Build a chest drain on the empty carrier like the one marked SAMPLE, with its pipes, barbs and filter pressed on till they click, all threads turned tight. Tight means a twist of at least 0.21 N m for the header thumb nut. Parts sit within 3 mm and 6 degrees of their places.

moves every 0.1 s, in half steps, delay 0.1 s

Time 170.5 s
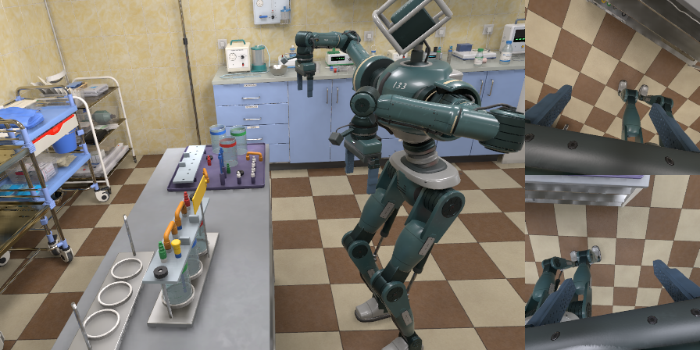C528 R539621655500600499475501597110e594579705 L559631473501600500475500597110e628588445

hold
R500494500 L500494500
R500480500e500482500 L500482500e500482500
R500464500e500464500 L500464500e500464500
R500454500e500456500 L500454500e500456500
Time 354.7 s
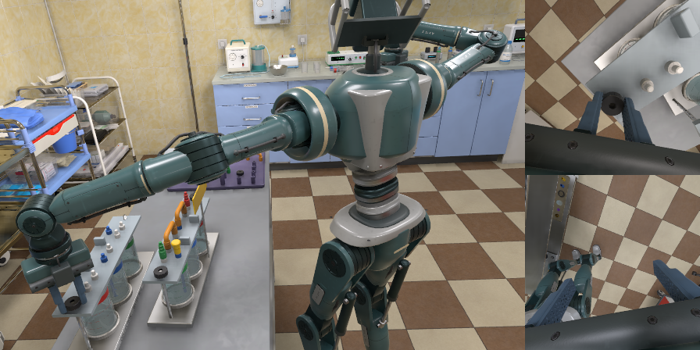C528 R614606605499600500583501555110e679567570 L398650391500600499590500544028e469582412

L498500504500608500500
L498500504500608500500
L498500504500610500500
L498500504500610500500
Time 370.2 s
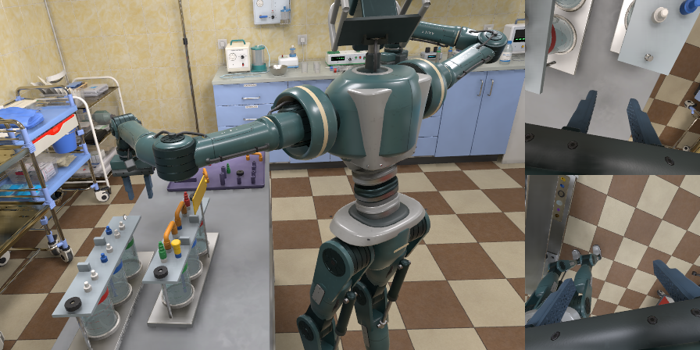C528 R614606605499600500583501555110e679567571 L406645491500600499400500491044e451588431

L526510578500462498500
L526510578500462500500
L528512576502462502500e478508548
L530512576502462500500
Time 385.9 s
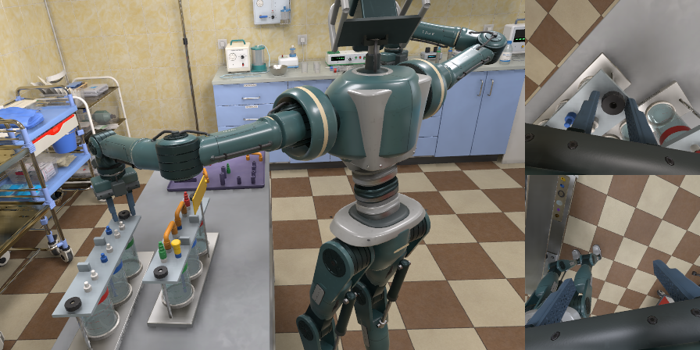C528 R614606605499600500583501555110e679568571 L398650472500600499586500551037e455585426

L500500500502608500500
L500500500502608500500
L500500500500610500500e498506500
Re500494498 L500500500500610500493
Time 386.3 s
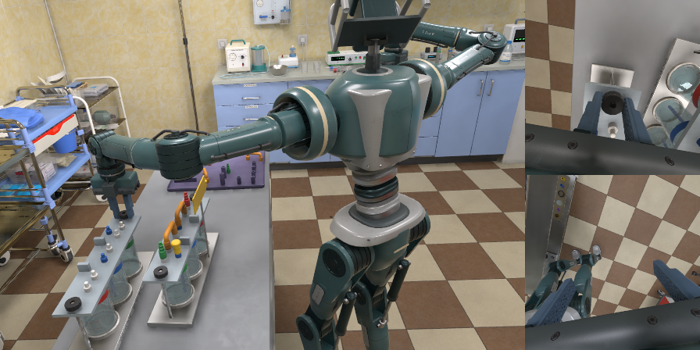C528 R614606605499600500583501555110e679568571 L398650472501600499596499473028e455585426

L500500500500610500504
L500500500500610500500e498504498
L502500500500610500500
L502500500502608500500
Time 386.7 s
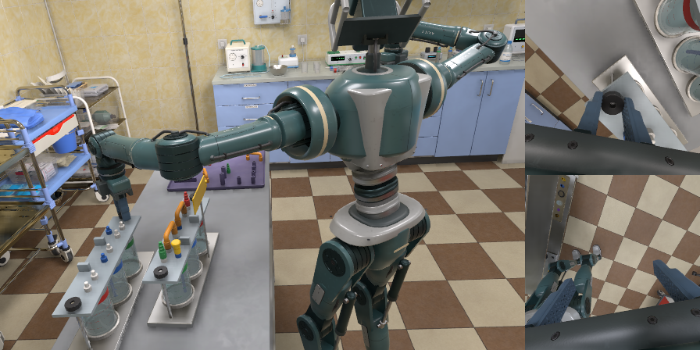C528 R614606605499600500583501555110e679567571 L398650472501600499545499411028e455586426

L502500500502610500500
L502500500502610500500
L502500498502610500500
L502500498502608500500
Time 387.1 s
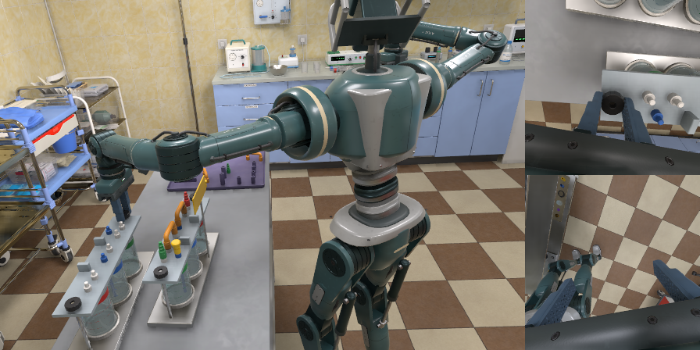C528 R614606605499600500583501555110e679567571 L398650472500600499464499407028e455585426

L502500498500608500500
L502500498500610498500
L500500498500610498500
L500500498500608500500
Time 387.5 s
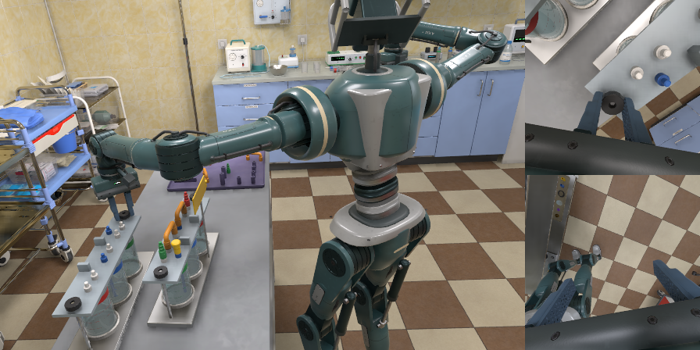C528 R614606605499600500583501555110e679567571 L398650472501600499411500454028e455585426

L500500498502608500500
L500500498502610498500e500506498
L500500498500610500500
L500500498500610500500
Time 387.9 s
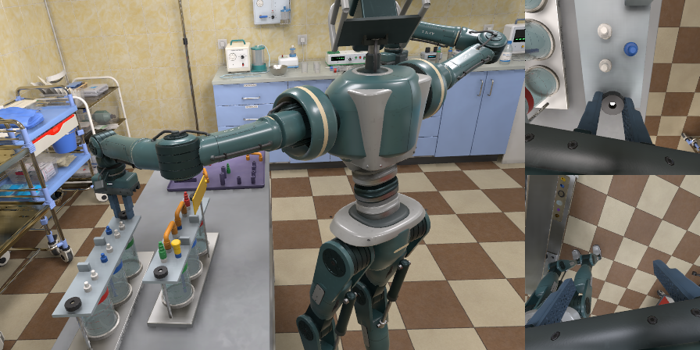C528 R614606605499600500583501555110e679568571 L398650472500600499410501543028e455586426

L500500498500610500500
L500502498500608500500
L500502498500610500500
L498502498500610500500
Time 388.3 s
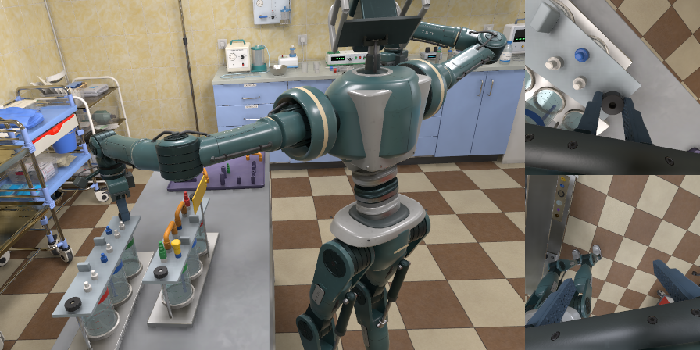C528 R614606605499600500583501555110e679568571 L398650472501600499461501592028e455585426

L498502498502610500500
L498502498502602500500
L500500500500562500500
L500500500500522500500
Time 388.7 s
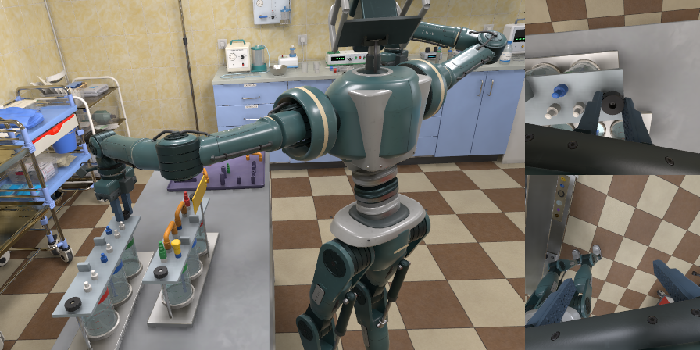C528 R614606605499600500583501555110e679568571 L398650472501600499540501592028e455585426

hold
hold
L500500500500454500510
L500500500500408500509
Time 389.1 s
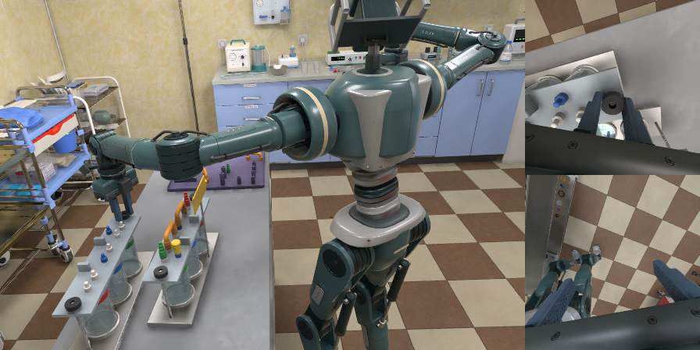C528 R614606605499600500583501555110e679568571 L398650472501600499545501589029e455585426

L500500500500392500500
L498500500500390500500
L498500500500390500500
L500502500500392500500
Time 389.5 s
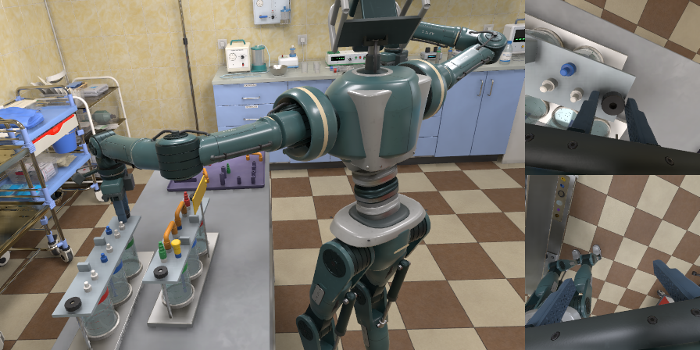C528 R614606605499600500583501555110e679568571 L398650472501600499466501594037e455585426

L500500500498390500500
L500498502498390500500
L500500502500390500500
L502502500500390500500
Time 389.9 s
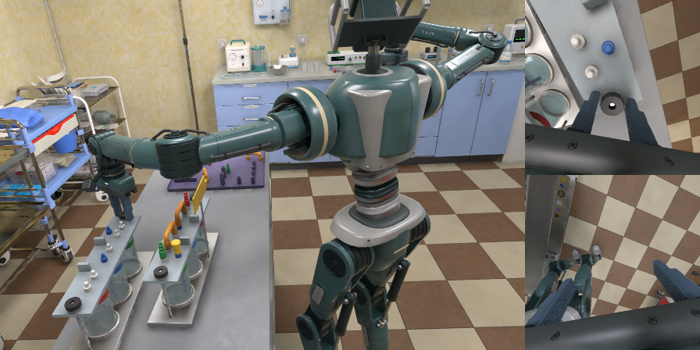C528 R614606605499600500583501555110e679568571 L398650472501600498408501539037e455584426

L500500498500390500500
L500500500500392500500
L500500500498392500500e500504498
L500500500498390500500
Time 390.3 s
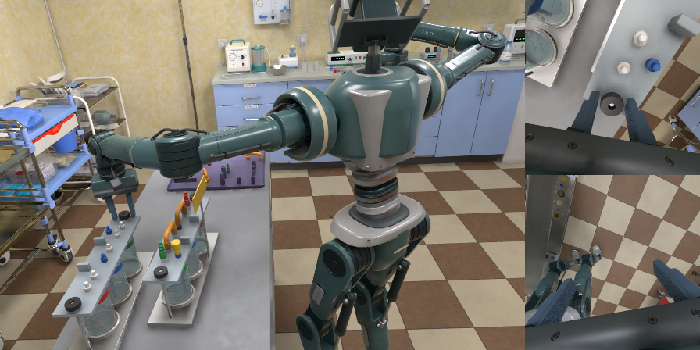C528 R614606605499600500583501555110e679568571 L398650472501600499405500468037e455584426

L500500502500390500500
L500500500500390500500
L500500500498392500500
L500500500498390500500
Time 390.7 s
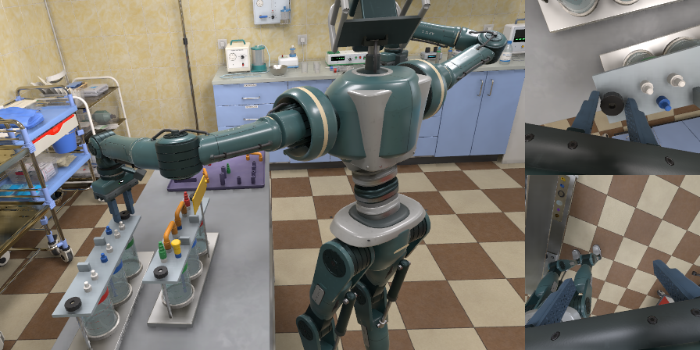C528 R614606605499600500583501555110e679568571 L398650472501600499460500408037e455584426

L500500500500390500500
L500500500500392500500
L500500500500392500500e498506498
L500500500498390500500
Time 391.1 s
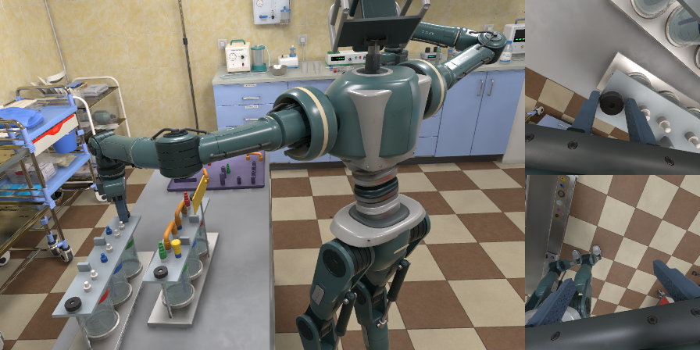C528 R614606605499600500583501555110e679568571 L398650472501600499549499413037e455584426

L500500502498390500500
L500500500500390500500
L500500500500390500500
L500500498498392500500
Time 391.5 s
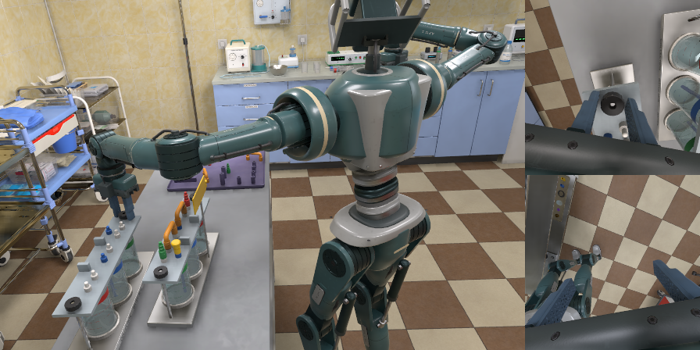C528 R614606605499600500583501555110e679568571 L398650472500600499598499478037e455584426

L500500500498392500500
L500500500500398500500
L500500500500438500500
L500500500500478500500
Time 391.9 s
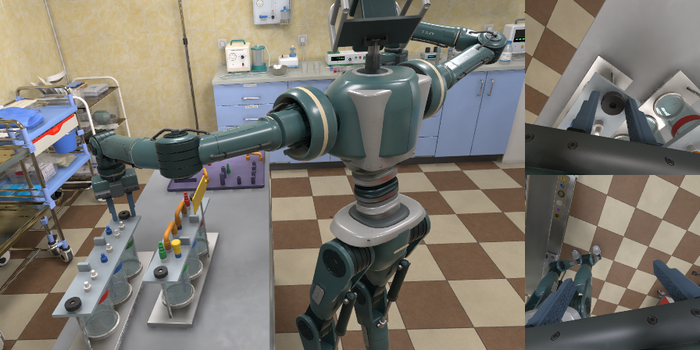C528 R614606605499600500583501555110e679568571 L398650472500600499586500551037e455584426

hold
hold
L500500500500546500485
L500500500502592500500
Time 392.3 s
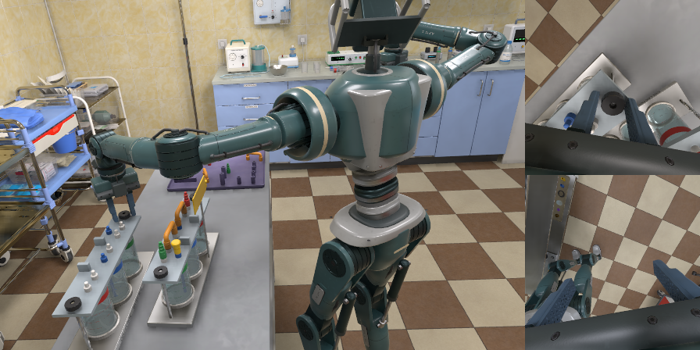C528 R614606605499600500583501555110e679568571 L398650472500600499584500555037e455584426

L500500500502608500500
L500500500500610500500
L500500500500610500500e498506500
L500500500500610500493
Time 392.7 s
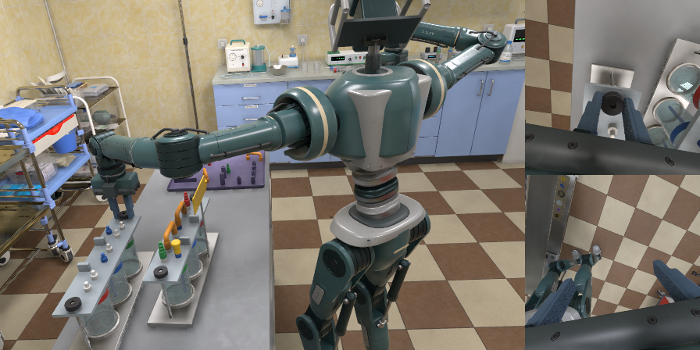C528 R614606605499600500583501555110e679568571 L398650472501600499598499482029e455584426

L500500500500610500504
L500500500502608500500
L500500500502608500500
L500500500502610500500
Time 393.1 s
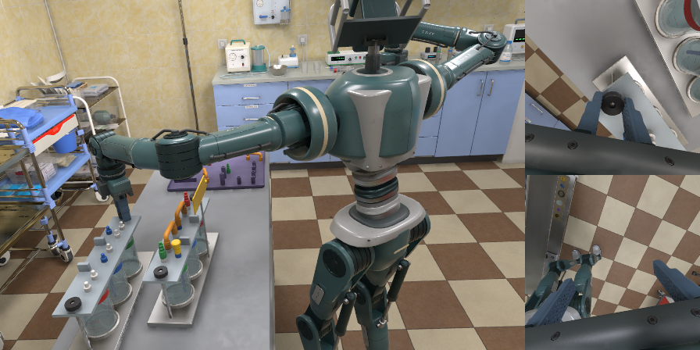C528 R614606605499600500583501555110e679568571 L398650472501600499554499416029e455584426

L500500500502610500500
L500500500502610500500
L500500498502610500500
L500500498502608500500
